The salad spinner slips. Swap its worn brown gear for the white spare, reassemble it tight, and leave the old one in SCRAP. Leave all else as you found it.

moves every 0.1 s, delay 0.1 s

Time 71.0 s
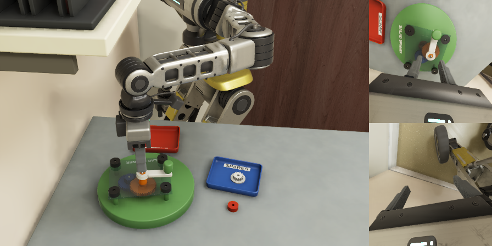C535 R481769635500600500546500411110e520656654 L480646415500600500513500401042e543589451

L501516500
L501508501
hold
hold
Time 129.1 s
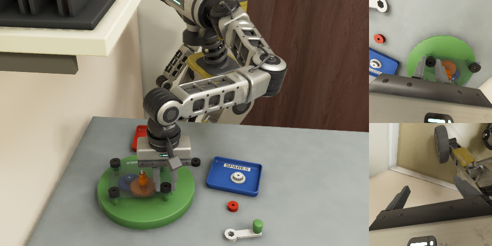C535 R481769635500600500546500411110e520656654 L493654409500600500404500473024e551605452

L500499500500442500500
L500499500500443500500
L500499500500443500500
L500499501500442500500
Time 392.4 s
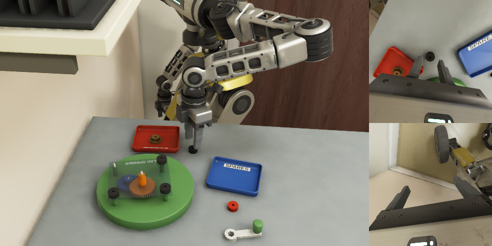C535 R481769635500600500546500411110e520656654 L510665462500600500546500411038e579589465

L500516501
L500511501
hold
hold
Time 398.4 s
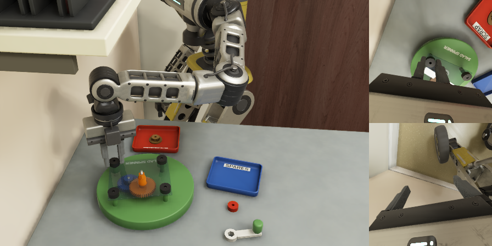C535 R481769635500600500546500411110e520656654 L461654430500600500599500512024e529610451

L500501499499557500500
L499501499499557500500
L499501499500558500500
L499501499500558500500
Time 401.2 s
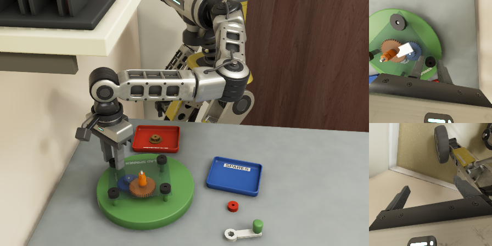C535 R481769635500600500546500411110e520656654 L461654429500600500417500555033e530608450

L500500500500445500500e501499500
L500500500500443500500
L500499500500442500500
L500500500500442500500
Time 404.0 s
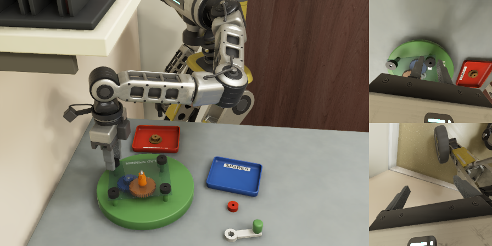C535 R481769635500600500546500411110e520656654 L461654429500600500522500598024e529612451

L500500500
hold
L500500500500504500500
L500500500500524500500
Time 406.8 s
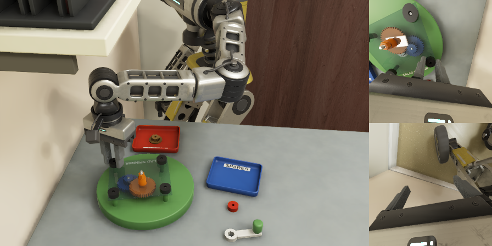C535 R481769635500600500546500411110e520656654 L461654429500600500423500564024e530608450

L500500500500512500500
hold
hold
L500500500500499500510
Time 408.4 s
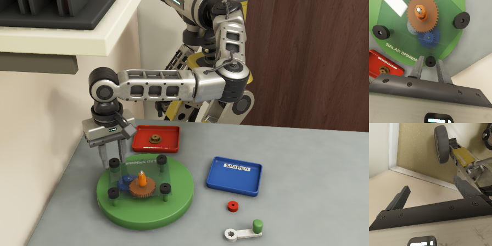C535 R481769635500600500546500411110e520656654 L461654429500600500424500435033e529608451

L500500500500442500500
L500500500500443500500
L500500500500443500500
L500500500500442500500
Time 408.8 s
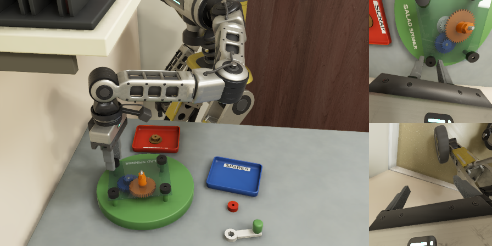C535 R481769635500600500546500411110e520656654 L461654429500600500501500400033e529609451

L500500500500442500500
L500500500500443500500
L500500500500443500500
L500500500500442500500
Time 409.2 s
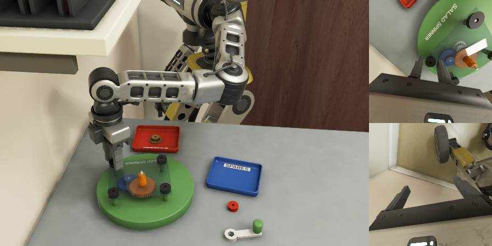C535 R481769635500600500546500411110e520656654 L461654429500600500577500436033e529610451

L500500500500442500500
L500500500500443500500e501500500
L500500500500443500500
L500500500500442500500
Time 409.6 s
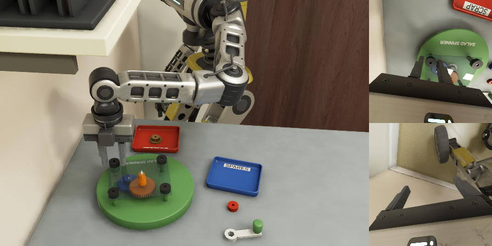C535 R481769635500600500546500411110e520656654 L461654429500600500598500518033e529610451

L500500500500442500500
L500500500500443500500
L500500500500443500500
L500500500500446500500
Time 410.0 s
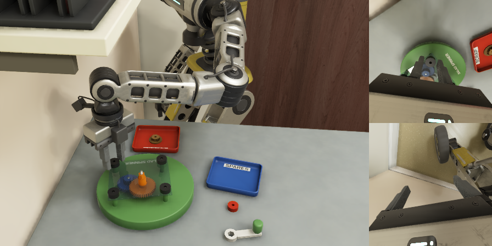C535 R481769635500600500546500411110e520656654 L461654429499600500549501587033e529612451

L500500500500467500500
L500500500500489500500
L500500500500498500500
hold
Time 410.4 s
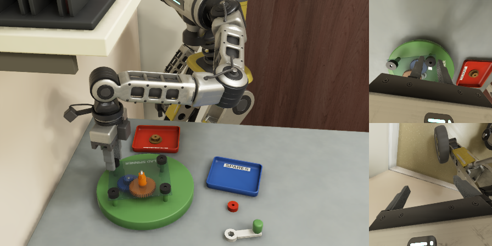C535 R481769635500600500546500411110e520656654 L461654429500600499521501598033e529612451

hold
L500500500500500500467
hold
hold
hold
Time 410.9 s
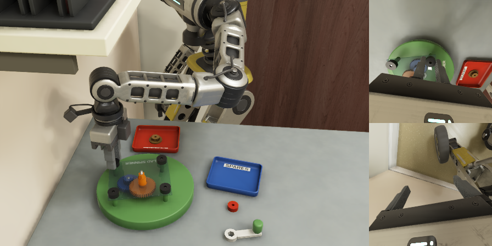C535 R481769635500600500546500411110e520656654 L461654429500600499521501598024e529612451

L500500500500504500500
L500500500500525500500
L500500500500546500500
L500500500500555500500
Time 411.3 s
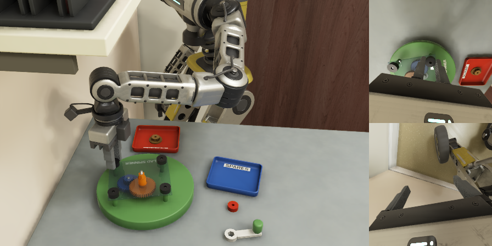C535 R481769635500600500546500411110e520656654 L461654429500600500546501589024e529612451

L500500500500557500500
L500500500500558500500
L500500500500558500500
L500500500500558500500
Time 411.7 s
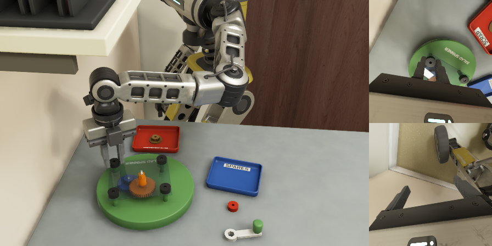C535 R481769635500600500546500411110e520656654 L461654429499600500597501523024e529611451

L500500500500557500500
L500500500500557500500
L500500500500558500500
L500500500500558500500
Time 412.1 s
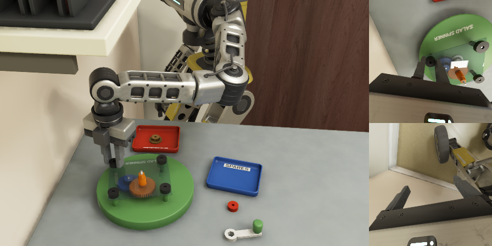C535 R481769635500600500546500411110e520656654 L461654429500600501573501432024e529610451

L500500500500558500500
L500500500500557500500
L500500500500557500500
L500500500500558500500
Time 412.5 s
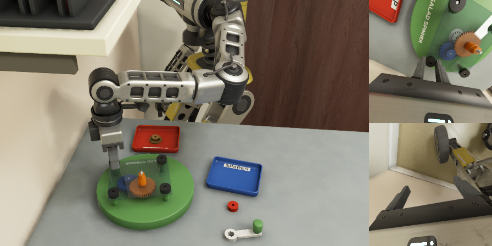C535 R481769635500600500546500411110e520656654 L461654429500600501495501400024e529609451

L500500500500558500500
L500500500500558500500
L500500500500558500500
L500500500500557500500
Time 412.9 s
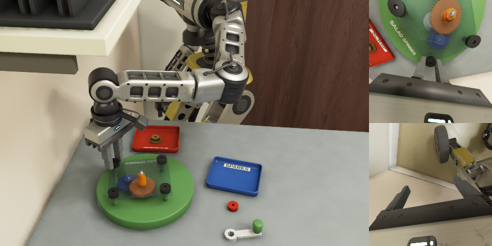C535 R481769635500600500546500411110e520656654 L461654429500600500427500431024e529609451

L500500500500557500500
L500500500500558500500e501494499
L500500500500558500500
L500500500500558500500
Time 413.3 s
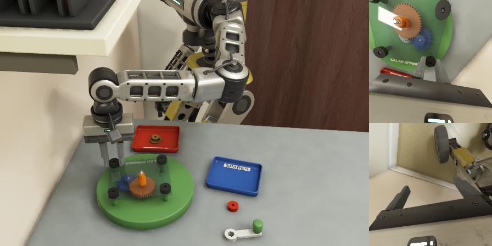C535 R481769635500600500546500411110e520656654 L461654429500600500401500512024e530607450

L500500500500554500500
L500500500500533500500
L500500500500511500500
L500500500500502500500
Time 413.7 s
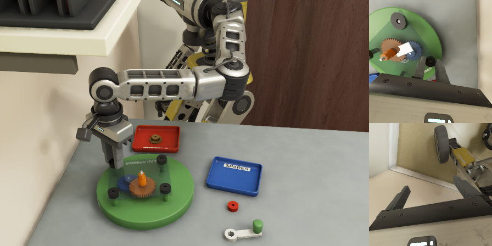C535 R481769635500600500546500411110e520656654 L461654429500600500426500567024e530607450

hold
hold
L500500500500500500510
L500500500500500500509
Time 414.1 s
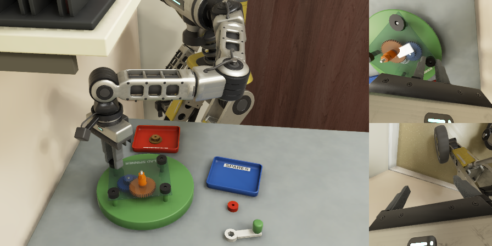C535 R481769635500600500546500411110e520656654 L461654429500600500426500568029e530607450

hold
hold
L500500500500496500500
L500500500500476500500
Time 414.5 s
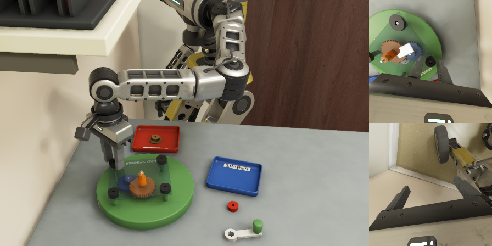C535 R481769635500600500546500411110e520656654 L461654429500600500425500566033e530607450

L500500500500454500500
L500500500500444500500
L500500500500442500500
L500500500500442500500
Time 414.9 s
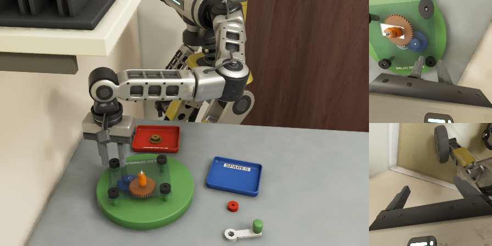C535 R481769635500600500546500411110e520656654 L461654429500600500401500484033e529607450

L500501500500443500500
L500500500500443500500
L500500500500442500500
L500500500500442500500
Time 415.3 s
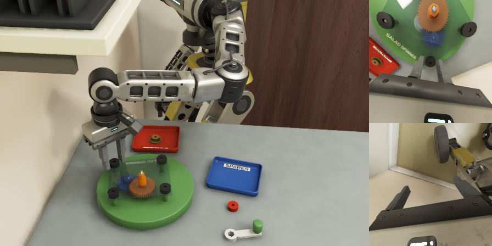C535 R481769635500600500546500411110e520656654 L461654429501600500449501414033e529608451

L500500500500443500500
L500500500500443500500
L500500500500442500500
L500500500499442500500
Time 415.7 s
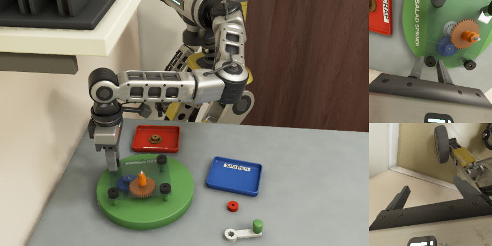C535 R481769635500600500546500411110e520656654 L461654429500600501533501406033e529609451

L500500500499443500500
L500500500500443500500
L500500500500442500500
L500500500500442500500e501499500
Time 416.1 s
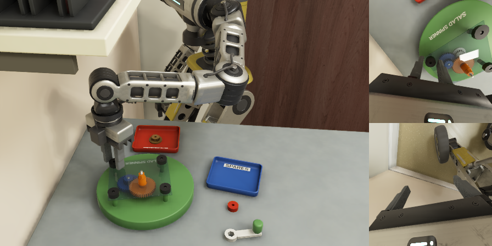C535 R481769635500600500546500411110e520656654 L461654429500600500589500455033e529610451

L500500500500443500500
L500500500500443500500
L500500500500442500500
L500500500500442500500
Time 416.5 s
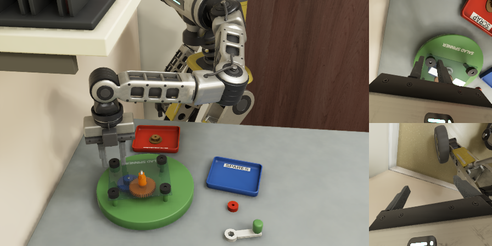C535 R481769635500600500546500411110e520656654 L461654429500600500587500549033e529611451

L500500500500443500500
L500500500500443500500
L500500500500446500500
L500500501500466500500
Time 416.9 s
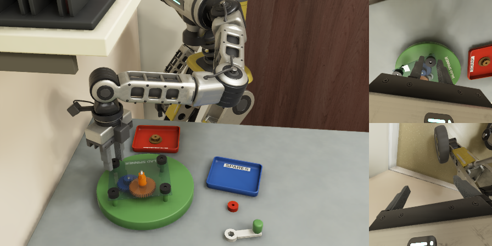C535 R481769635500600500546500411110e520656654 L461654429500600500531500595033e529612451

hold
hold
hold
L500500500500500500467
hold
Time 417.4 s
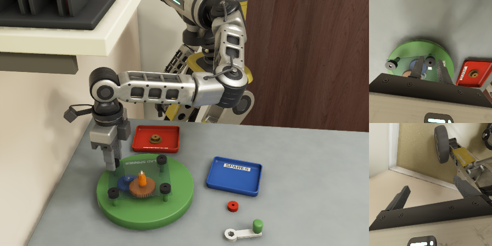C535 R481769635500600500546500411110e520656654 L461654429500600500522500598033e529612451

hold
hold
L500500500500513500500
L500500500500536500500
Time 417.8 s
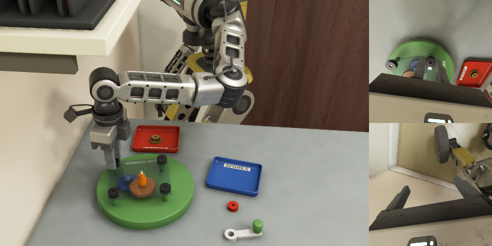C535 R481769635500600500546500411110e520656654 L461654429500600500524500597024e529612451

L500500500500552500500
L500500500500557500500
L500500500500558500500
L500500500500558500500
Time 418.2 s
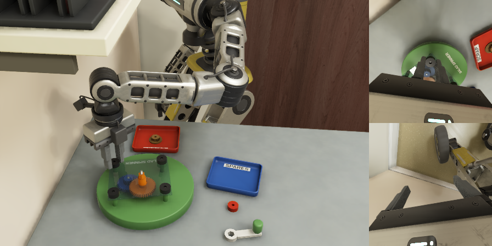C535 R481769635500600500546500411110e520656654 L461654429500600500590500544024e529611451

L500500500500557500500
L500500500500557500500
L500500500500558500500
L500500500500558500500
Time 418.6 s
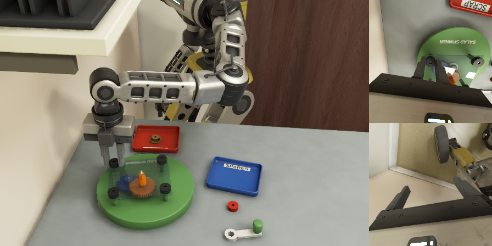C535 R481769635500600500546500411110e520656654 L461654429500600500595500470024e529610451

L500500500500558500500
L500500500500558500500
L500500500500557500500
L500500500500557500500
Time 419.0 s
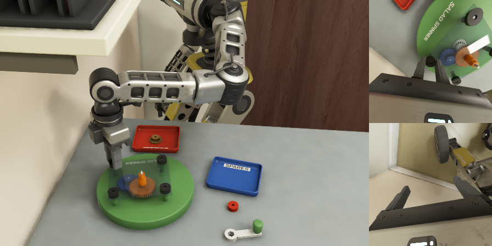C535 R481769635500600500546500411110e520656654 L461654429500600500528500404024e529609451

L500500500500558500500
L500500500500558500500
L500500500500557500500
L500500500500557500500
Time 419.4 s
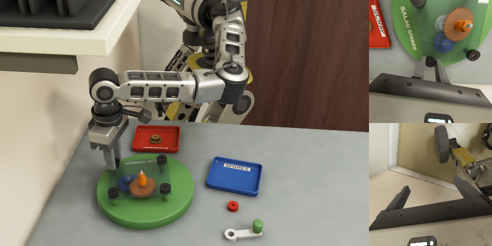C535 R481769635500600500546500411110e520656654 L461655429500600500453500412024e529609451

L500500500500558500500
L500500500500558500500
L500500500500558500500
L500500500500558500500
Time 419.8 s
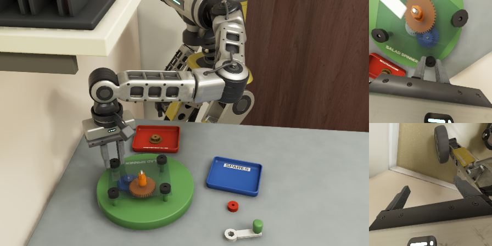C535 R481769635500600500546500411110e520656654 L461655429500600500402500479024e529608451

L500500500500557500500
L500500500500557500500
L500500500500545500500
L500500500500522500500e500495499
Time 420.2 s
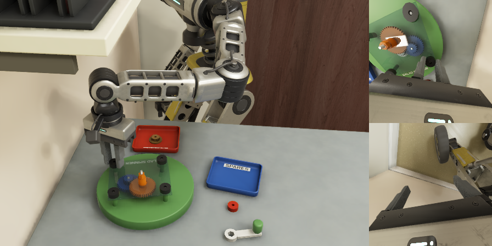C535 R481769635500600500546500411110e520656654 L461655429500600500419500559024e530608451

hold
hold
hold
L500500500500500500510
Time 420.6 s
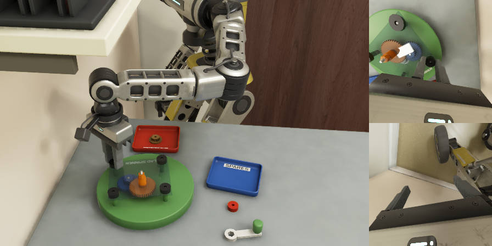C535 R481769635500600500546500411110e520656654 L461655429500600500426500568024e530607450

L500500500500500500509
hold
hold
L500500500500487500500
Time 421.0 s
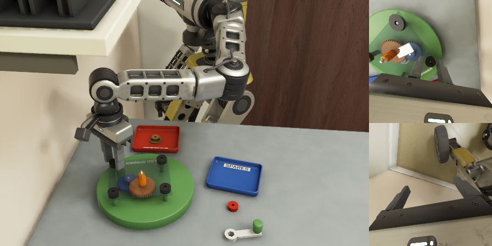C535 R481769635500600500546500411110e520656654 L461655429500600500425500566033e530607450

L500500500500464500500
L500500500500448500500
L500500500500443500500
L500500500500442500500
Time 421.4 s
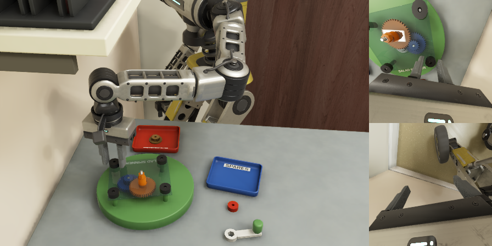C535 R481769635500600500546500411110e520656654 L461655429500600500400500506033e530607450

L500500500500442500500
L500500500500443500500
L500501500500443500500
L500500500500442500500
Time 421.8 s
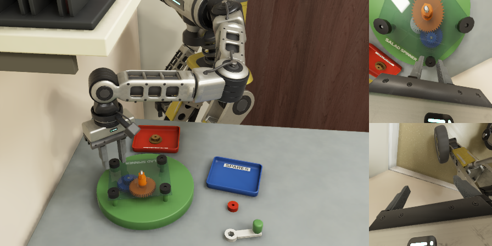C535 R481769635500600500546500411110e520656654 L461655429500600500431500427033e529608451

L500500500500442500500
L500500500500443500500
L500500500500443500500
L500500500500442500500
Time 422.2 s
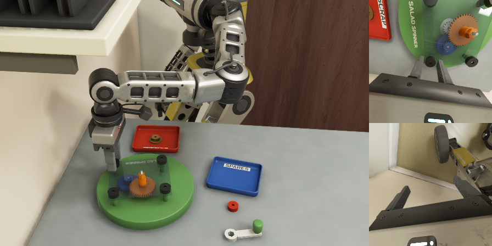C535 R481769635500600500546500411110e520656654 L461655429500600501522501403033e529609451

L500500500500442500500
L500500500500443500500
L500500500500443500500
L500500500500442500500
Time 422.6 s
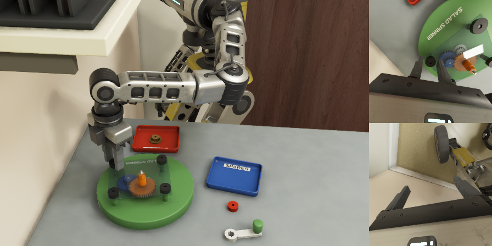C535 R481769635500600500546500411110e520656654 L461655429499600500589501454033e530610451

L500500500500442500500
L500500500500443499500
L500500500500443499500
L499500500500442500500e500499500
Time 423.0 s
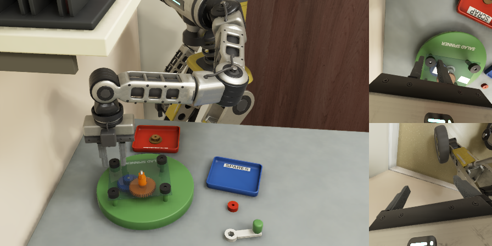C535 R481769635500600500546500411110e520656654 L461655429500600500596500528033e529611451

L500500500500442500500
L500500500500442500500
L500501500500443500500
L500500500500456500500
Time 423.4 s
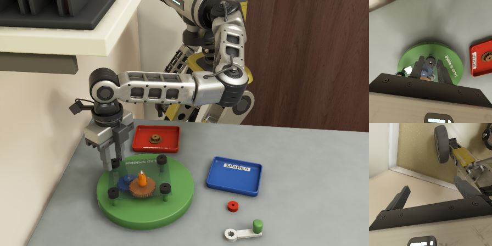C535 R481769635500600500546500411110e520656654 L461655429500600500532500595033e529611451

L500499500500479500500
L500500500500494500500
hold
hold
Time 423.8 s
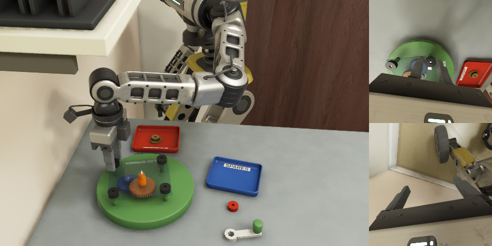C535 R481769635500600500546500411110e520656654 L461655429500600500521500598033e529612451

L500500500500501500467
hold
hold
hold
L500500500500513500500
